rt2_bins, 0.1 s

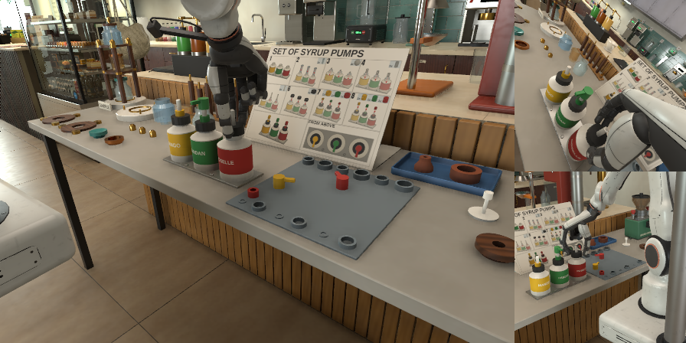R 570 -97 128, 0 -1 -100, 91 42 -1, 53, tips 21 29 177, 33 104 178, 9 103 178, -14 57 94, -30 55 84. Base. Camera 19 -576 338, 73 55 -41, 59 -81 -4

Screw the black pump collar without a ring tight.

0 128 127 128 128 128 164 156 128 128 128 128 128 128 128 128 128 128 128 128 128 128 128 128 128 128
